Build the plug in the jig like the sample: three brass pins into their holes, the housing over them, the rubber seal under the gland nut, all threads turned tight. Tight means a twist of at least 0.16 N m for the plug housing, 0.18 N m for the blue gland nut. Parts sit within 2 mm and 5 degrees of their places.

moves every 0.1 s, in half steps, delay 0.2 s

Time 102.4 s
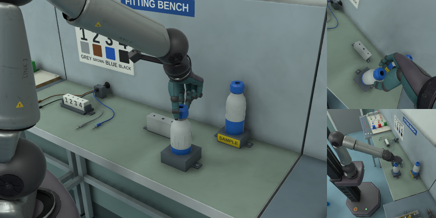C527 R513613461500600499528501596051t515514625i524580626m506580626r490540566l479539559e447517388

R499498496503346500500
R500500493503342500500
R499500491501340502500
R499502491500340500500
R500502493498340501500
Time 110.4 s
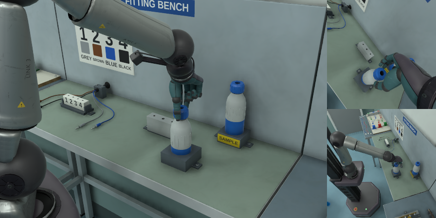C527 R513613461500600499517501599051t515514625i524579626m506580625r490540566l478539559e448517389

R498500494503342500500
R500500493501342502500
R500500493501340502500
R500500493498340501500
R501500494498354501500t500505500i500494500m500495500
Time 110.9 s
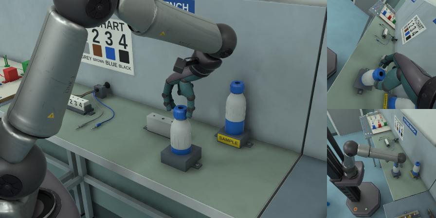C527 R513613461501600501424500565051t515514625i524579626m506580625r490540566l478539559e473527390

R501500494497382500500
R502500496497416500500t500505500i500494500m500495500
Rt500505500i500493500m500495500
R499500498t500505500i500493500m500495500
Rt500499500i500493500m500495500
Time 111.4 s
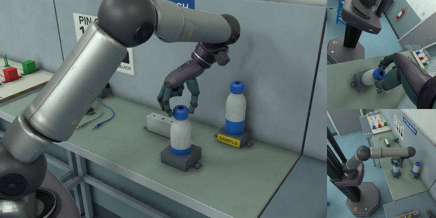C527 R513613460500600501401500487040t515518625i524573626m506575625r490540566l478539559e487538400

Ri500498499m500495500
R499500498500498500500m500495500
Rt500505499i500496499m500499499
Rt501514498i499492499m500497499r500501499l501500499
Rt501519496i499490498m500494497r500500497l501500497
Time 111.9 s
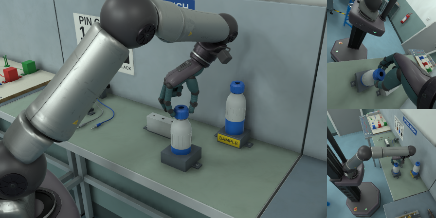C527 R513613460500600500402500481036t515517625i524568625m506568626r490540566l478539559e488539402

hold
Ri498489498m500492498r500500497
R499498498499508498500t501516497i498489497r500500497l501500498
R499498498499534498500l501501498
R499500498500566500500r500500497l500500498
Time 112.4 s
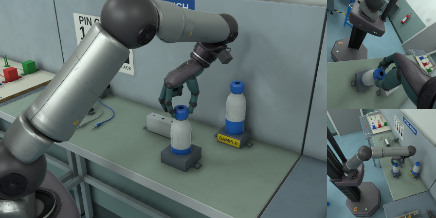C527 R513613460500600500402500481033t515520624i524567626m506569625r490540562l479539556e488539402

R499500498502602499500l500500498
R500500500502628499500t502518496m500493497r500501497l500500498
R500500500502644499500t503520496i498489497m500492497l500501498
R501500502500652500500t503522495i498488497m500491497
R502500499500654500500t503524494i498487496m500490496r500501499l500501499
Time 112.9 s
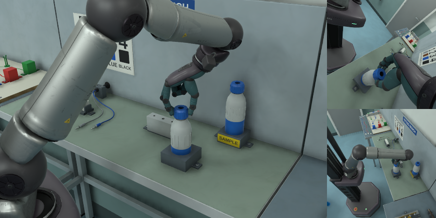C527 R513613461500600500406501535033t514519624i524566626m506568625r490540558l479540553e484534396

R503500498500656500500l500501499
R503500498502656499500r499501499
R504500495502652499500t504523495r499501499l500501499
R504500495502638499500
R503500493502624499500
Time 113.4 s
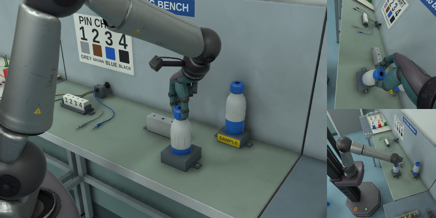C527 R513614461500600499482501598032t514520624i525566626m507568625r490542557l478541551e463522388

R501502494500610497500
R499502496500594497500e430490515
R499502496500580497500
R498502497500572497500
R498502497500568500500e468498517
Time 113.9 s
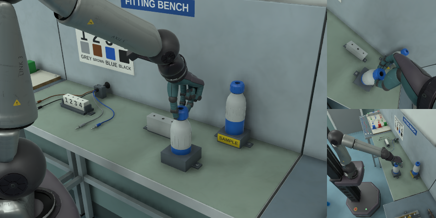C527 R514614461499600500558501582032t515520625i525566626m507568625r490542556l478542551e443517389

R499504498500568500500
R499504498500570500500
R499504496499574498500e484502536
R501506494498576497500
R499506496496590498500
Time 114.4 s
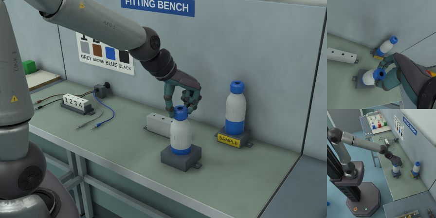C527 R514614461499600501588501547032t515520625i525566626m507568625r490542556l478542551e437516392

R501506494496612498500
R501504494497632500500
R499504496496644498500
R497504495496650498500
R497504495496654498500
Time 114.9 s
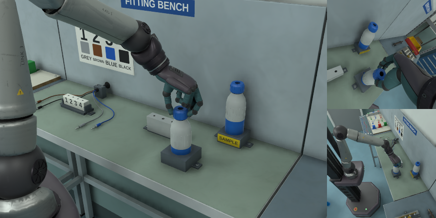C527 R514614460499600502598501480032t515519625i525566625m507568624r490542556l478542551e436517403

R495504496497646500500
R495504496498632501500t504524494m499491497r500501500
R495502496497614502500e534560594
R495500496497598502500
R496500498497580502500
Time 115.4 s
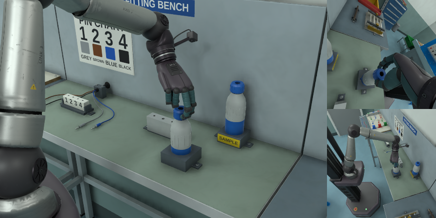C527 R514614460501600501539501408032t515519624i525566625m506568624r490543556l478542551e440526426

R496498498498566501500
R496498498498556501500
R496498498498548501500
R498498497500540500500
R498498497501532502500
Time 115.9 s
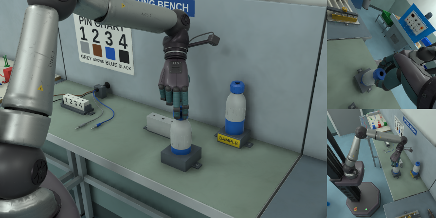C527 R513614460501600500489500401032t515520624i525566626m506568625r490543556l478542551e446534437

R498498497501524502500
Rt510523494i496487496
R496498498
R496498498500504500500t513523494
hold
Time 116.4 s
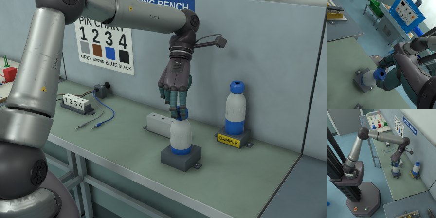C527 R514614460500600500472500404032t510520624i525566625m506569625r490543556l478542551e449537439

hold
Rt514524494
Rt508512498i498493498m500495498
R496500498t499500500i500499500m500499500
R496494498t500498500i500502500m500502500
R497480500t500496500i500504500m500504500
R499458498t502491500i500514500m500511500r500499502l500499501
R499430496502500499500t503480500i499528499m500521501r500500504l501497503
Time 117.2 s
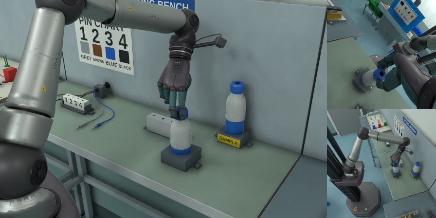C527 R513614460500600500471500404036t510518624i525568626m506570625r490543556l478542551e449537439

R492418489505496494500t504486500i498522499m500518500r500499504l500499504
R482416481511490485500i498511499r500497504l500499503
R472426473516486477500i499500500r500498504l501499505
R465438468521482471500t501500500r500498504
R463448465524482468500r500500502l501500504
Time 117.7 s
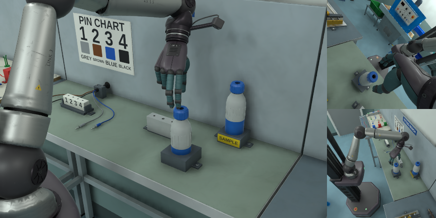C527 R512601459505600503473505404076t514501624i524593625m506591625r490540561l478540555e446533434

R462454463526482467500r500500502l500500502
R464462466524484471500
R470470472518488477500
R481480479514492485500r500501501
hold
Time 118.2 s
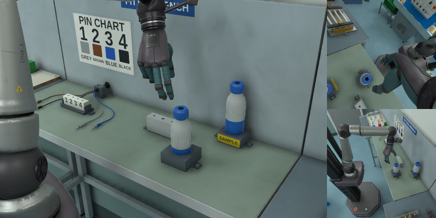C527 R505591453524595520487524404076t515501624i524592625m506592625r490540565l479539559e433520412

hold
hold
hold
hold
hold
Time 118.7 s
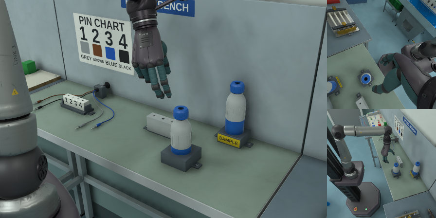C527 R504589452528593526491529405076t515501624i524592625m506592625r490541566l479539560e431517402

hold
hold
hold
hold
hold
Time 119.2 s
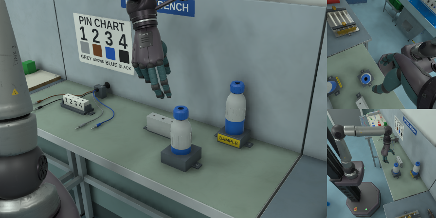C527 R504589452528593525491529405076t515501624i524592625m506592625r490541566l479539560e431517402

done
